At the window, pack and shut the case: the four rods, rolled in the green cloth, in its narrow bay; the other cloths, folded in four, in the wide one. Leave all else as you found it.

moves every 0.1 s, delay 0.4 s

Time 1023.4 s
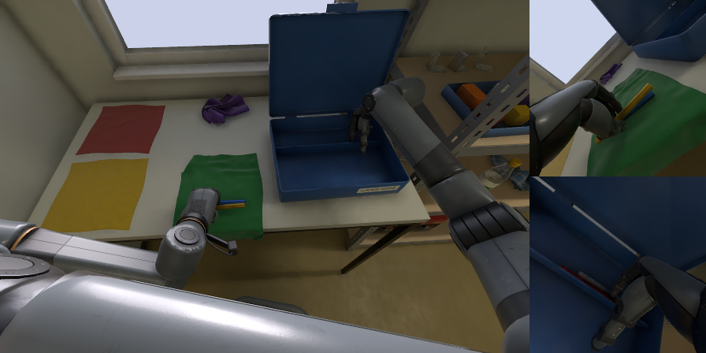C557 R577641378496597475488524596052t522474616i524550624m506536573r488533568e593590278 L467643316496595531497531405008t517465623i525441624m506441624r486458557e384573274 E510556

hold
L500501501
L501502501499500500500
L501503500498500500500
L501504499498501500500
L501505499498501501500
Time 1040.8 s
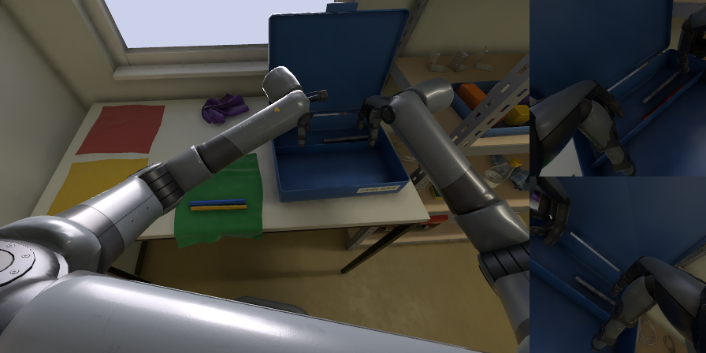C557 R578626377495600505484494599052t522474616i524550624m506536573r488533568e602595264 L534628377529593480484484403056t510525615i524446623m506458608r488467567e448597304 E510556

Rt496509504i503536504m500529544r500503499 Lt499504498m500503497
Rt495510504i504544498m500559546r499506499 Lm500503497
Ri503534495m500563528r499506499 Lm500503497
Lt500504498m500503497
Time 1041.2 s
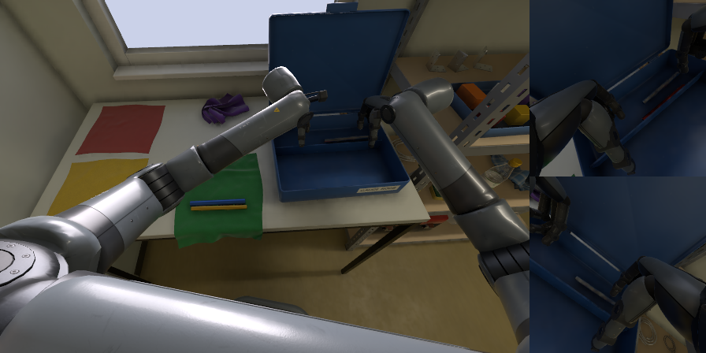C557 R578627377495600505484495599052t522475617i524552624m506536574r488533568e602595264 L534628377529593480484484403049t510521618i524449622m506462605r488467567e448597304 E510556

Ri501509497m500520499 Lt500504498m500502497
Rm500507499 Lm500502497
Rt500503501i500499500m500497500 Lm500502497
Rt500508502i499493500m500490500 Lm500502497
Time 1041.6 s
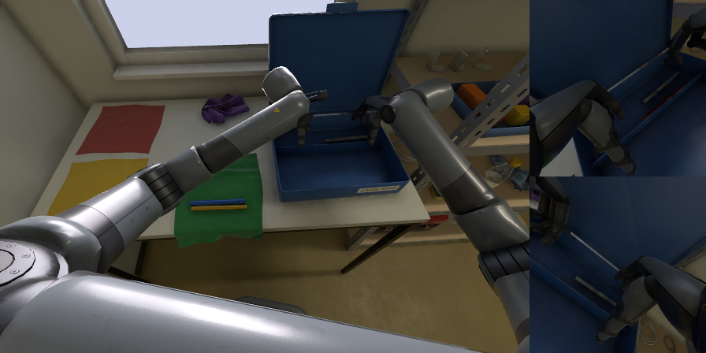C557 R578627377495600505484495599083t518484621i528592627m506574623r487538567e602595264 L534628377529593480484484403049t510522617i524449622m506465602r488467567e448597304 E510556

Rt500512502i499490500m500488500 Lm500502497
Rt500511501m500488500 Lt500504498m500502497
Rt500512500i499493499m500488500 Lm500502497
Rt500511500i499491499m500488500
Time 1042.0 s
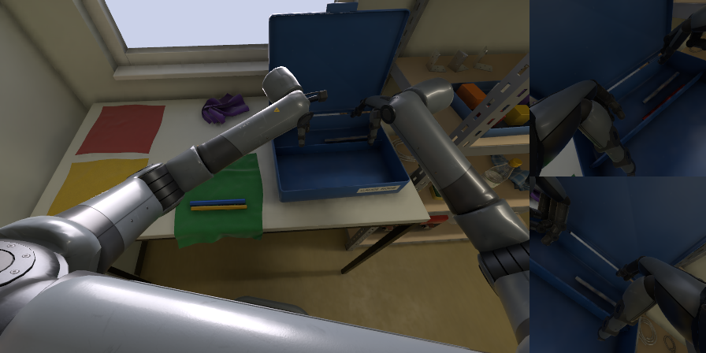C557 R578627377495600505484495599096t517487622i529601625m506605624r487540567e602595264 L534628377529593480484484403048t510523617i524449622m506468597r488467567e448597304 E510556

Rt500512500i499490500m500488500 Lm500500498
Rt500512500i499489500m500488500
Rt500511500i499488500m500488500 Lm500500499
Rt500510500i499488500m500488500 Lm500500498
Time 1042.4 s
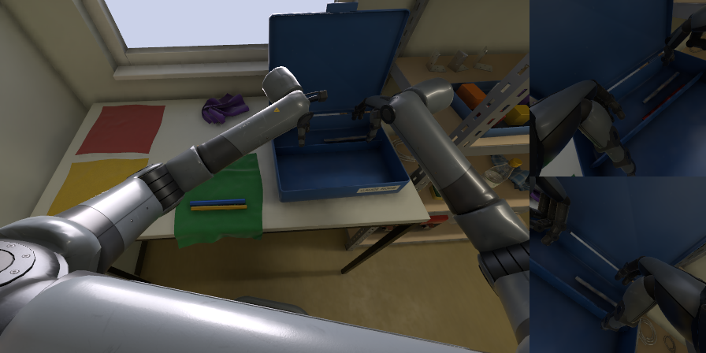C557 R578627377495600505484495599073t517500624i528590625m506590625r487540567e602595264 L534628377529593480484484403047t510523617i524449622m506470594r488467567e448597304 E510556

Rt500509500i499488500m500493500
Rt500510500i499495500m500495500
Rt500500499m500499500 Lm500500499
Rt500504499i500497499m500495499r500500499 Lm500500499
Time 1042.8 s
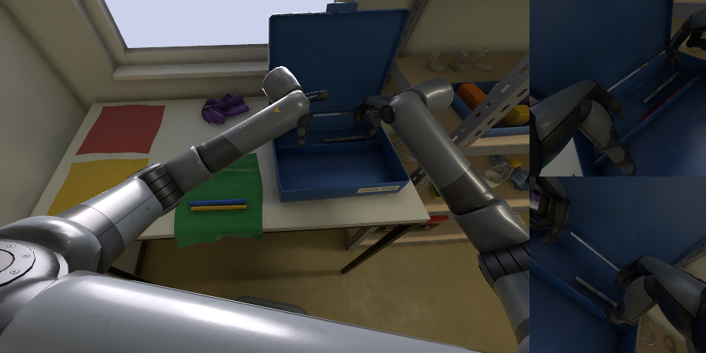C557 R578627377495600505484495599045t517515624i526577625m506575625r487540567e602595264 L534628377529593480484484403048t510524616i524449622m506471592r488467567e448597304 E510556

Rt500501500i500498500m500498500r500500501 Lt499504498m500500499
Rt500504500i500498500r500500501 Lm500500499
Rt500503500r500500501 Lt499504498m500500499
Rt500504499i500498499m500498499r500500499 Lt500504498m500500499
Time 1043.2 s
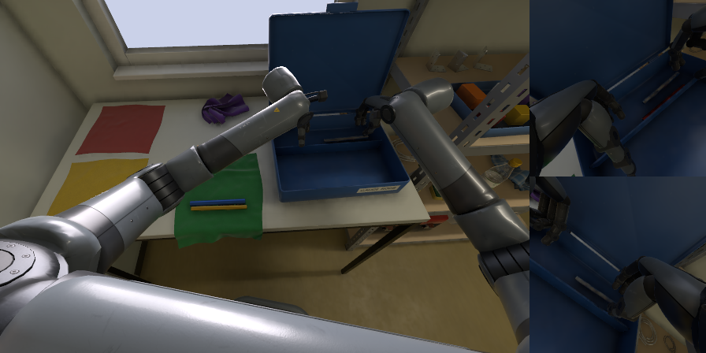C557 R578627377495600505484495599026t517524624i525567625m506567625r487540567e602595264 L534628377529593480484484403048t510524616i524449622m506471590r488467567e448597304 E510556

Rt501509498i500495499m500495498r500500497 Lt500504498m500500499
Rt500499500i500499500m500499500r500500499 Lt500504498m500500499
Rt500503500i500499500m500499500 Lt499504498m500500499
Rt499497501i500503500m500503501r500500502 Lm500500499
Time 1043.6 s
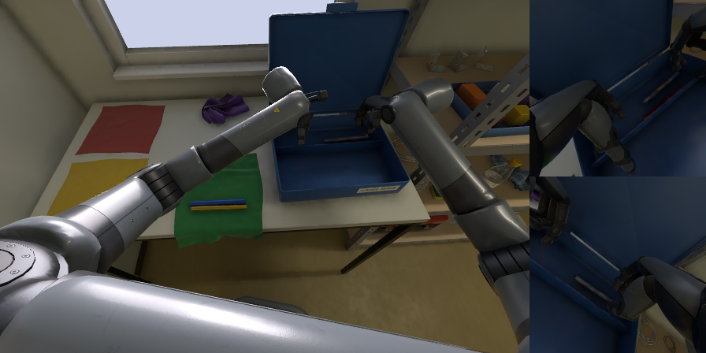C557 R578627377495600505484495599022t517527623i525565625m506565625r487540567e602595264 L534628377529593480484484403045t510521618i524449622m506470589r488467567e448597304 E510556

Ri500502501r500500501 Lm500500499
Ri500502501 Lt500502499m500499499
Lt500504498
Lm500500499
Lt500504497m500500498
hold
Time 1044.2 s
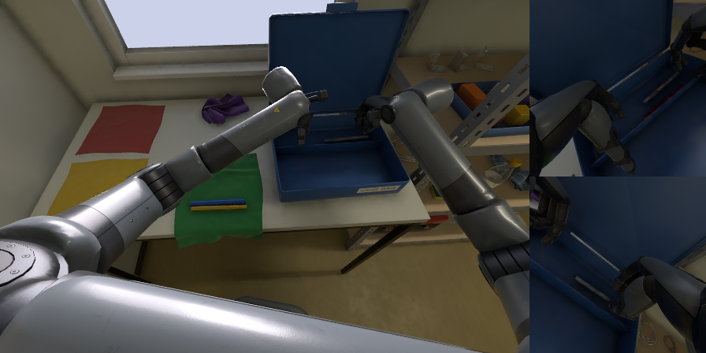C557 R578627377495600505484495599019t517529623i525565625m506564624r487540567e602595264 L534628377529593480484484403046t510522617i524449622m506470587r488467567e448597304 E510556

Lt500503498
Lt499503498m500500499
hold
Lt500501500m500500499
Lt500499500
Lt500501500m500499499
Lt500503498
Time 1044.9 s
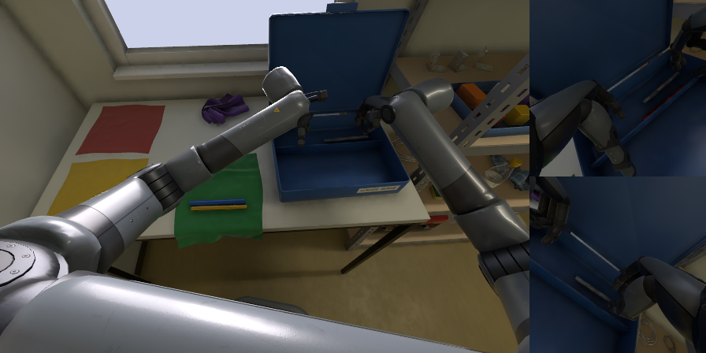C557 R578627377495600505484495599019t517529623i525565625m506565624r487540567e602595264 L534628377529593480484484403052t510527614i524449622m506470584r488467567e448597304 E510556

Lt500501500m500499499
R500500500 L501500501t500504498m500500499
R500502503 L503501502500499499500m500500498
R500504506 L506502502t500504497
R500506509499500500500 L510504504500498499500t499504498
R501509511499499501500 L513507506500498498500t499503498m500499499
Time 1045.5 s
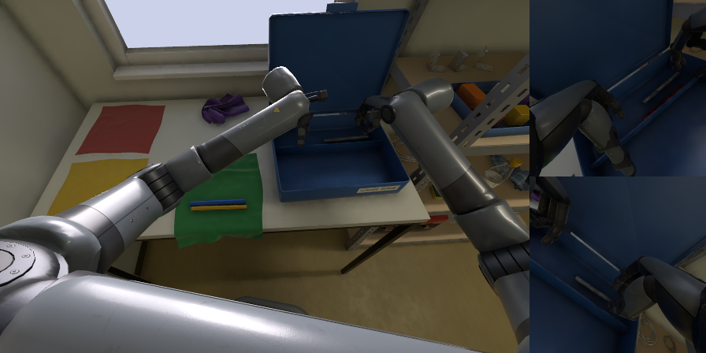C557 R578627377495600505484495599019t517529623i525565625m506565624r487540567e602595264 L534628377529593480484484403051t510526615i524449622m506469583r488467567e448597304 E510556

R501513512499499501500 L516511507500498498500t500502499
R501517511499499500500 L517513507500498498500t500503498m500499499
R500518509499499500500 L516515506t500503498m500500498
R501520506 L513518505e511493504
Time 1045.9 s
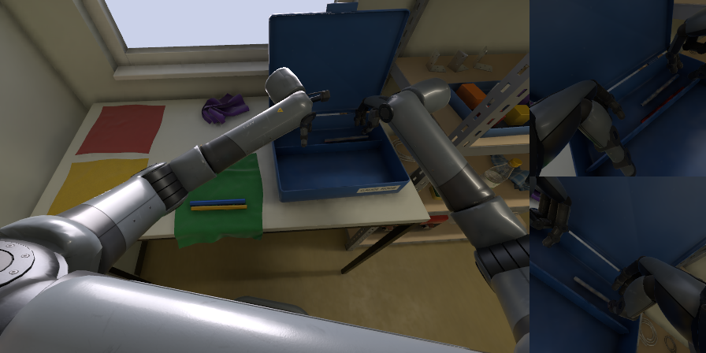C557 R579628379496600504484495599019t517529623i525565625m506565624r487540567e601595267 L536629378530593480485484402051t510527615i524449622m506469581r488467567e451597304 E510556

R500518504500499500500 L511517504t500501500m500500499e506491506
R500516502 L507515503m500499499e505495503
R500512501 L505512502e505498500
R500508500 L503509501t499504498m500499499
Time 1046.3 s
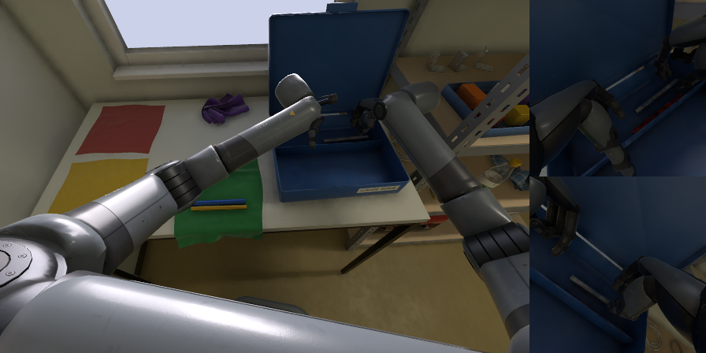C557 R579634384494600502483497598019t517529623i525565625m506565624r487540567e598594271 L543634381534592481487484402052t510527614i524449622m506468580r488467567e458596304 E510556

R500504499 Lt499504498m500499499
hold
Lt500504498m500499499
Lt500504498m500499499
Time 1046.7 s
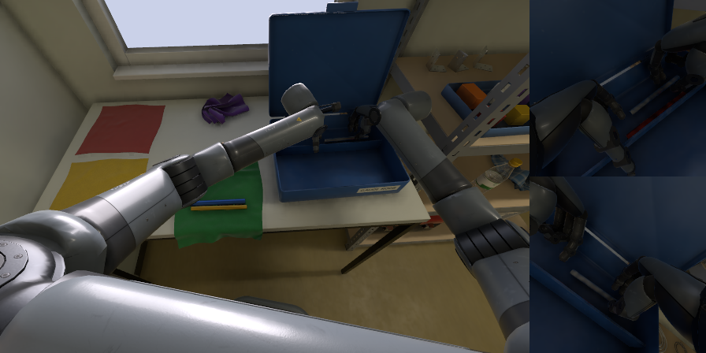C557 R579642385494600502482497598019t517529623i525565625m506565624r487540567e595595272 L548642382534592481487484402048t510523617i524449622m506467578r488467567e461593306 E510556

L500500500t500504498m500500499
R500501500500499500500 L500501500500499500500t500504497m500500498
R500501501 L501502500
R500502501 L501504500499499500500t500503498m500499499
R499503501 L501504500t500503498m500499499
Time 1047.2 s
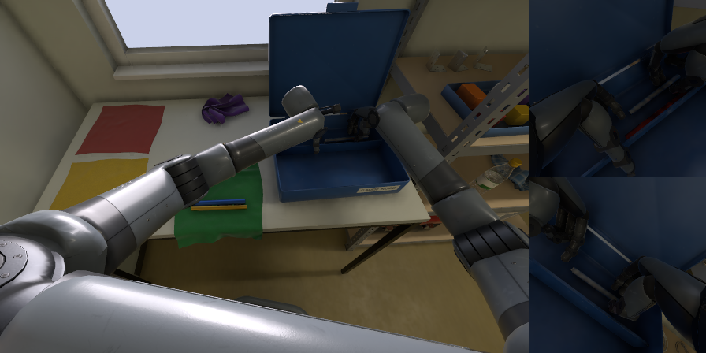C557 R579643385494600502482497598019t517529623i525565625m506565624r487540567e595595272 L548643383534592481487484402049t510523617i524449622m506466576r488467567e461593306 E510556

R500504500 L501504501498499500500
R500504500 L502505501498499500500t500501499m500499499
R500504500 L502505500498499500500m500499499
R500504501 L501505500
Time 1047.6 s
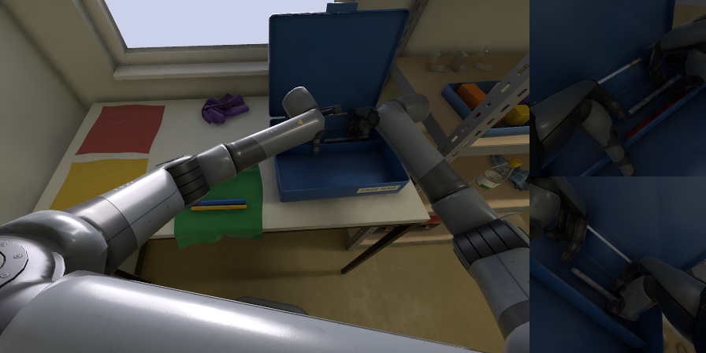C557 R579644385494600502481497598019t517529623i525565625m506565624r487540567e595595272 L548644383534592481489484402054t510527614i524449622m506466575r488467567e462593306 E510556

L500504501499499500500t499500500
R499501500 L500503500t500499501
R500501500 L500502500
Lt500497502
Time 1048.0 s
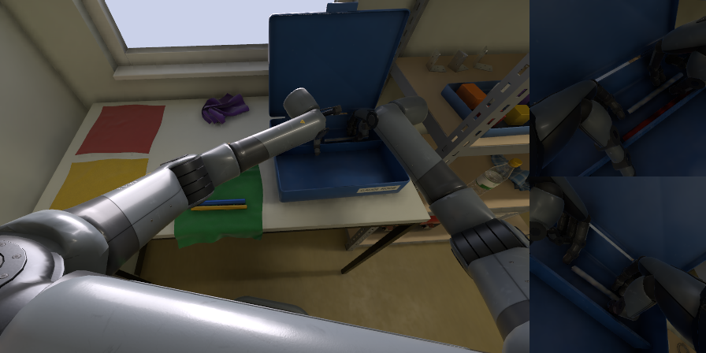C557 R579645386494600502481497598019t517529623i525565625m506565624r487540567e594595272 L549646383534591479490481402056t510529613i524449622m506464573r488467567e464592306 E510556

R500500500 L500500500
Li500501500
Lt500498501
Lt500498501
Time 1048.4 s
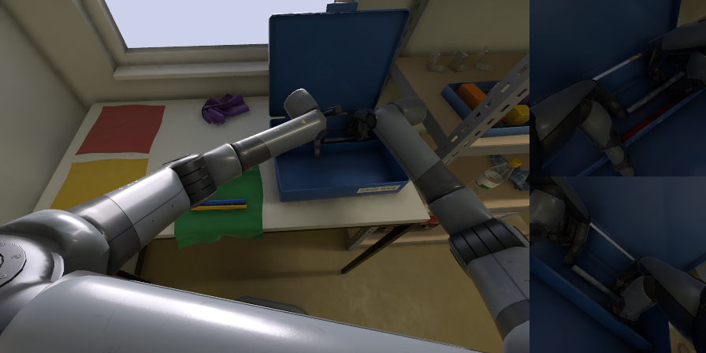C557 R579646386494600502481497598019t517529623i525565625m506565624r487540567e594595273 L549647383535591478491480402056t510529613i524449622m506464573r488467567e465592306 E510556

hold
Lt500498501i500499500
Lt500498501
L500500500499499500500t500498501
L500500501498499501500t500498501
L501501502496499501500
L502501502494499501500
L502501501495499500500i500501500
L500500500500500500500i500502500
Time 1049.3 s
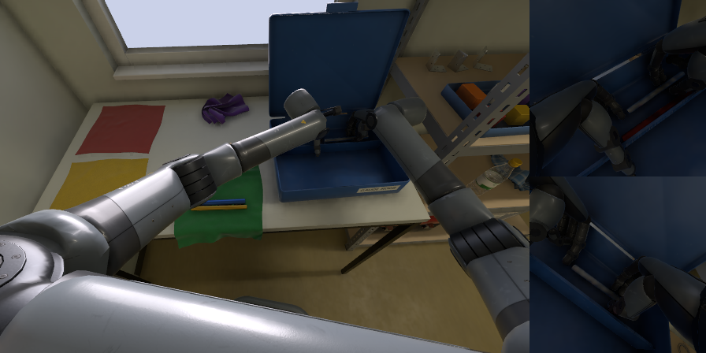C557 R579646386494600502481497598019t517529623i525565625m506565624r487540567e594595273 L549647383535591478491479403051t510524616i524450622m506464573r488467567e465592306 E510556

L498501500501500500500i500501500
Lt499501500i500499501
L500500500t499502499i500497501
Lt499504498
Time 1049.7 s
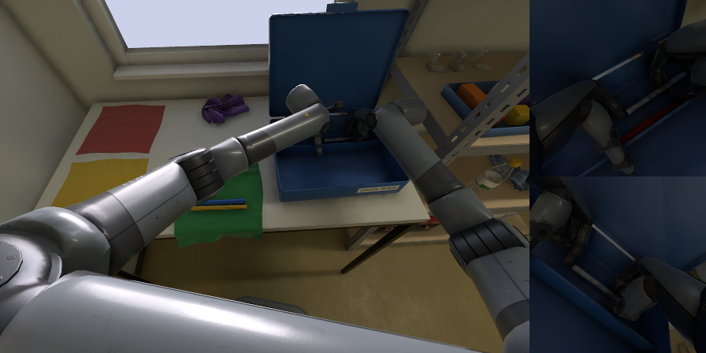C557 R579646386494600502481497598019t517529623i525565625m506565624r487540567e594595273 L550647384534590472493473404050t510523616i524450622m506464573r488467567e469589307 E510556

hold
Lt499504497i500498500
L500501500499501500500t499504498
Lt499504497i500497501
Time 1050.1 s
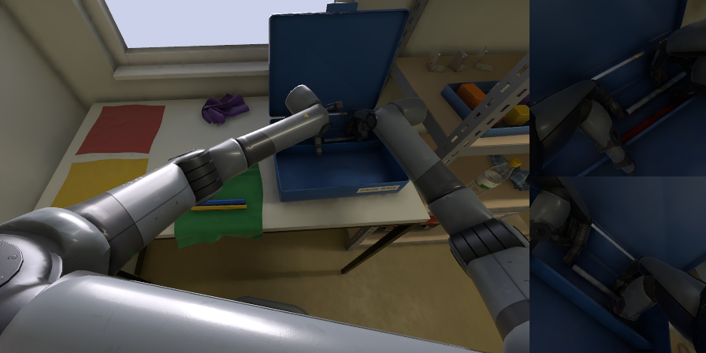C557 R579646386494600502481497598019t517529623i525565625m506565624r487540567e594595273 L549647383534590473493474404049t511523617i524450622m506464573r488467567e469590307 E510556

L500501501499500500500t499502499i500499501
L500501501t499502499i500501500
L500501500500500500500
Lt499503498
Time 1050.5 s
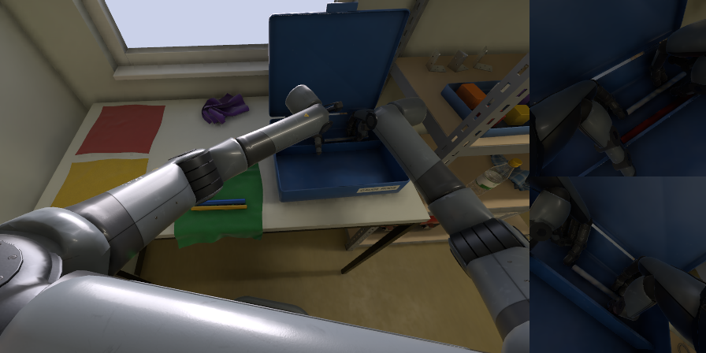C557 R579646386494600502481497598019t517529623i525565625m506565624r487540567e594595273 L549647383534590473493473404055t510528614i524450622m506464573r488467567e469589307 E510556

Lt499504498
hold
Lt499503498
L499501501t499503498i500499501
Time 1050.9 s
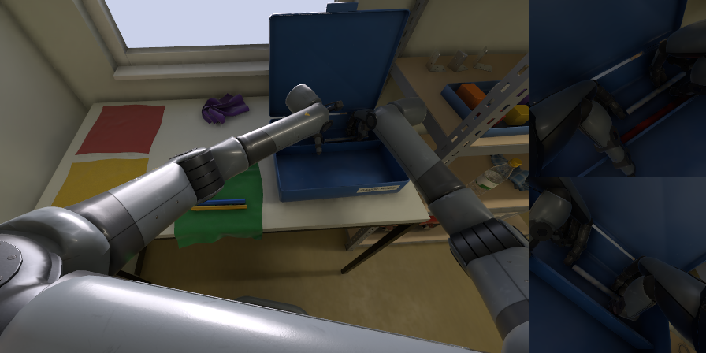C557 R579646386494600502481497598019t517529623i525565625m506565624r487540567e594595273 L550647383534590472493473404051t510524616i524450622m506464573r488467567e469589307 E510556

Lt499503498
Lt499503498
L500500500500500501500t500502499i500498501
Lt500501499i500497501
L500501500500500500500t500501499
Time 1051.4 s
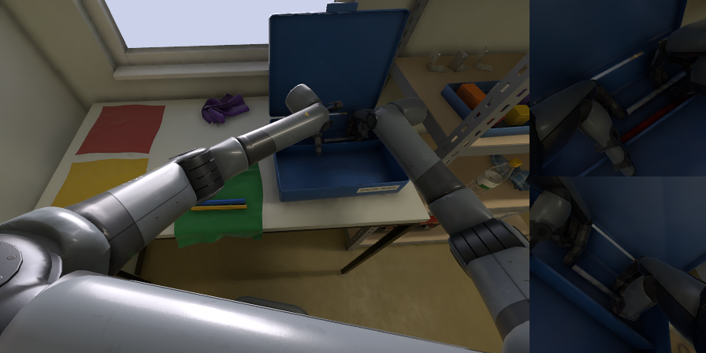C557 R579646386494600502481497598019t517529623i525565625m506565624r487540567e594595273 L549647383534590472493473404053t510527615i524451622m506464573r488467567e469589307 E510556

Li500498500
L500500500
Lt500499502i500498501
Lt500498502i500498501
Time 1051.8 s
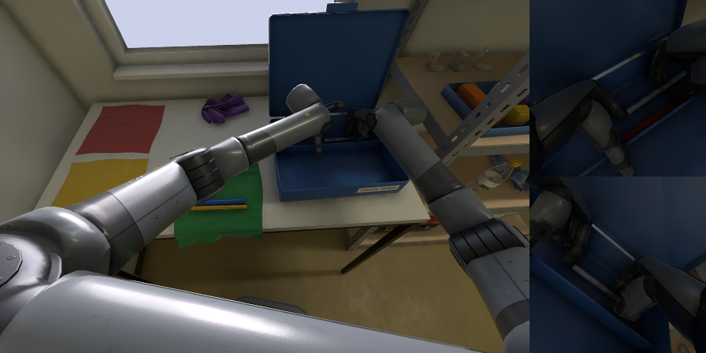C557 R579646386494600502481497598019t517529623i525565625m506565624r487540567e594595273 L549647383533590472493473404054t509528614i524451622m506464573r488467567e469589307 E510556

L500500500501500501500t500497502
L500500500502499501500
L501500500502499501500i500501500
L501500500502499501500t499504498
L501500499503499501500t500504498i500502500
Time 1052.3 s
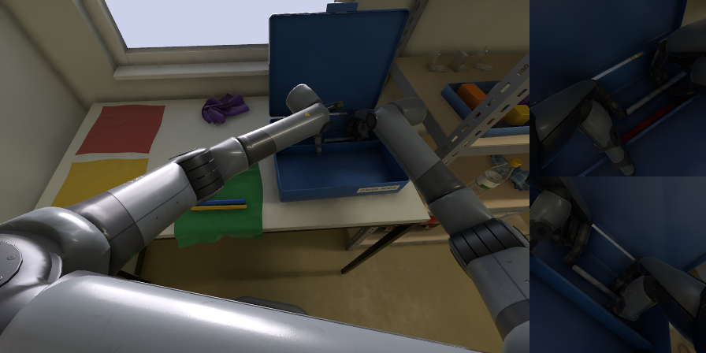C557 R579646386494600502481497598019t517529623i525565625m506565624r487540567e594595273 L550647383533590472493473404050t510523617i524449622m506464573r488467567e469589307 E510556

L502499499503499500500
L504500500502499500500t500504498
L507501501i500499500
L508500501t499504498
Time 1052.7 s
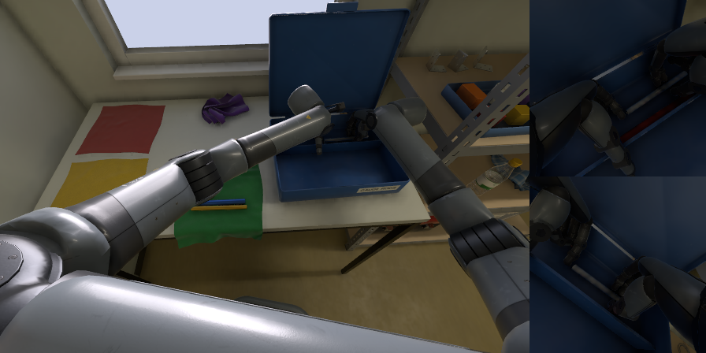C557 R579646386494600502481497598019t517529623i525565625m506565624r487540567e594595272 L550647383532591475495476403051t510524616i524449622m506464573r488467567e469590306 E510556

L506500501
L505500500
L504501500t500504498
hold
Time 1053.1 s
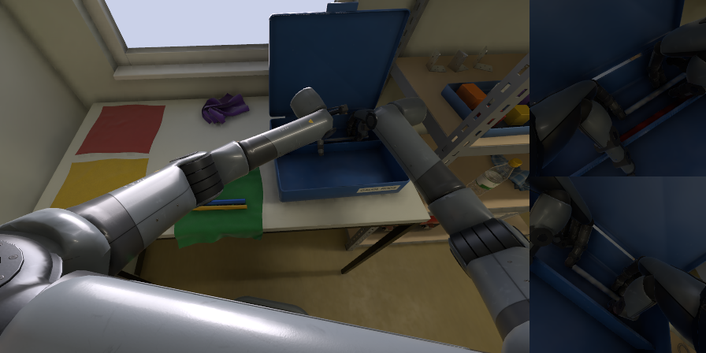C557 R579646386494600502481497598019t517529623i525565625m506565624r487540567e594595272 L551647383532592478496478402050t510523617i524450622m506464573r488467567e470590306 E510556

L501500501t500504498
Lt500504498
hold
hold
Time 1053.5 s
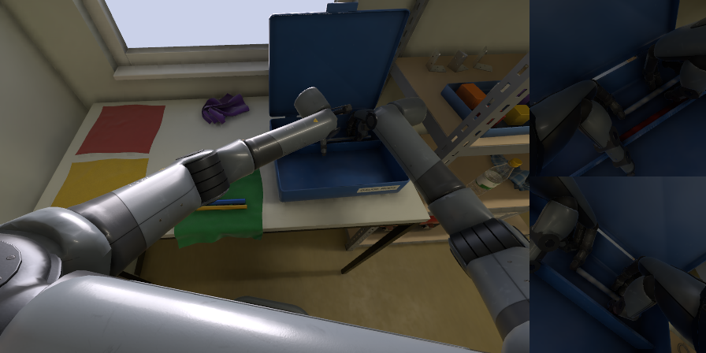C557 R579646386494600502481497598019t517529623i525565625m506565624r487540567e594595273 L554647383532592478496478402050t510523617i524449622m506464573r488467567e472589306 E510556

hold
hold
L501500500
L502500500t499504498
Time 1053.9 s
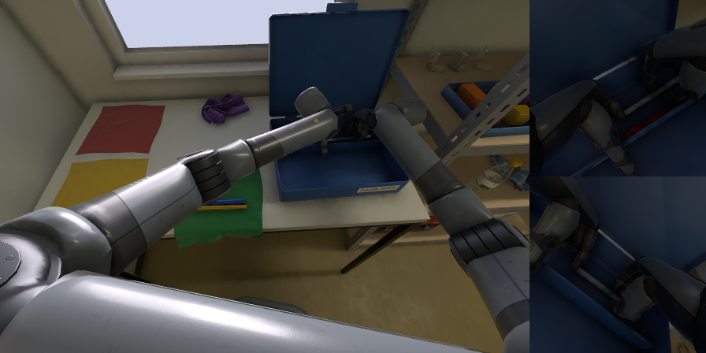C557 R579646386494600502481497598019t517529623i525565625m506565624r487540567e594595273 L554647383532592478496478402050t510524617i524449622m506464573r488467567e473588306 E510556

L503500500
L503500500
L500500500t500504498
hold
Lt500504498
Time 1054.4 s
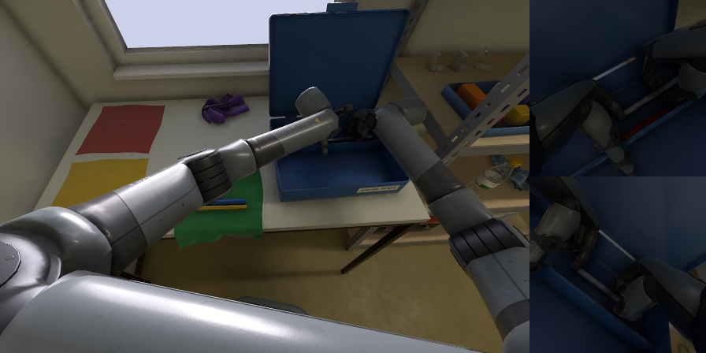C557 R579646386494600502481497598019t517529623i525565625m506565624r487540567e594595273 L554647383532592478496478402050t510523617i524449622m506464573r488467567e473588306 E510556

L499500500
Lt499504498
hold
hold
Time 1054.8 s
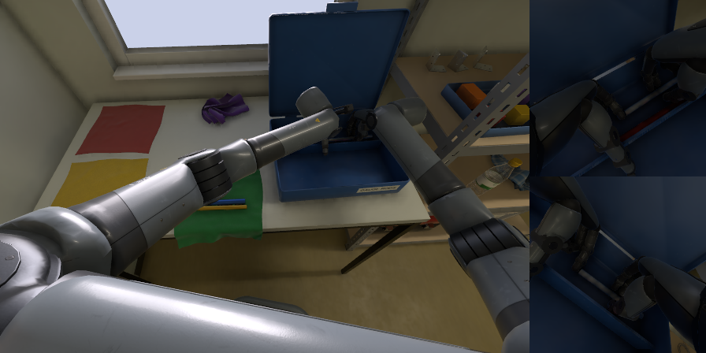C557 R579646386494600502481497598019t517529623i525565625m506565624r487540567e594595273 L554646383532592478496478402050t510524617i524449622m506464573r488467567e473588306 E510556

L501501500t499504498
hold
L501500500t499504498
L501500501
hold
Lt500504498
Lt500504498
Lt500504498
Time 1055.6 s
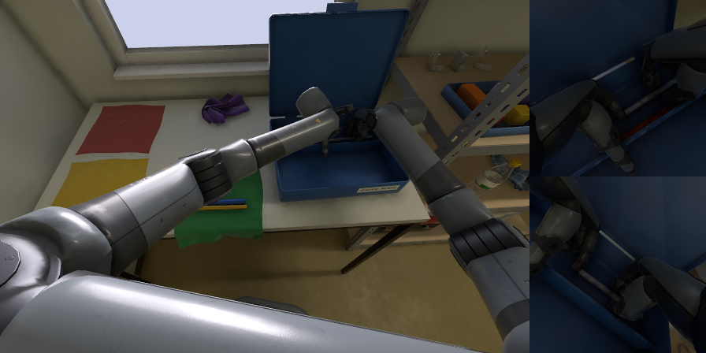C557 R579646386494600502481497598019t517529623i525565625m506565624r487540567e594595273 L554647383532592478496478402049t510522617i524449622m506464573r488467567e473588306 E510556

hold
L501500500
L502501500
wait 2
L500500500
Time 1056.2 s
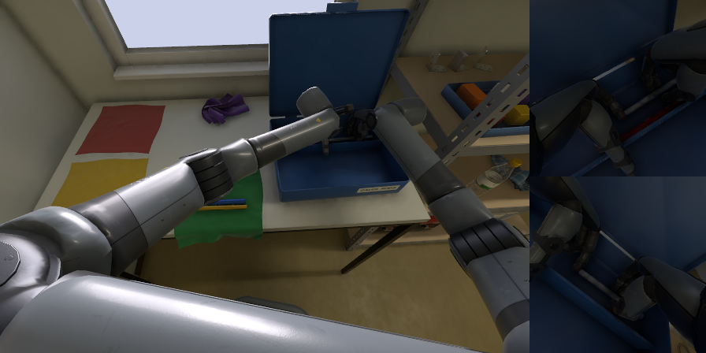C557 R579646386494600502481497598019t517529623i525565625m506565624r487540567e594595273 L555646384532592478496478402051t510524617i524449622m506464573r488467567e474588306 E510556

hold
hold
L501500500
L502500500
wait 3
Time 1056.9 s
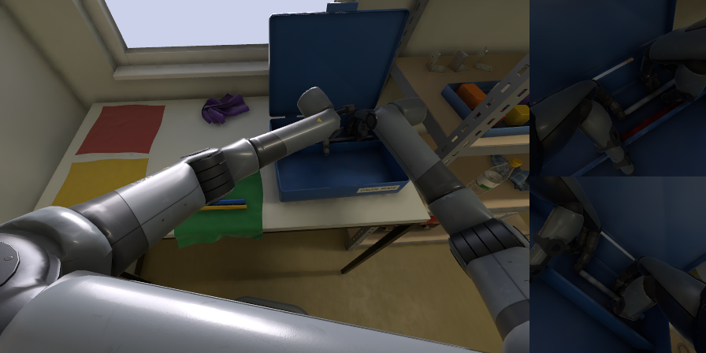C557 R579646386494600502481497598019t517529623i525565625m506565624r487540567e594595273 L555647383532592478496478402051t510524616i524449622m506464573r488467567e475587305 E510556

L501500500
hold
Li500499500
L501500500
Li500498500
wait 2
L501499500i500501500
L501498500i500502500
